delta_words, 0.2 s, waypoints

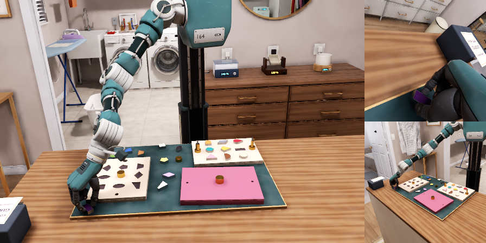R -303 586 776, 0 100 0, -76 0 -65, 4, tips 15 34 124, 15 62 125, 6 43 73, -10 40 64, -21 39 58. Base. Camera 1495, -2 39 92, 100 4 0

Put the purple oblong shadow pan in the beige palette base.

R right 0 close 4t500509497i501492498m500500497r500500497l501500499 B500500500
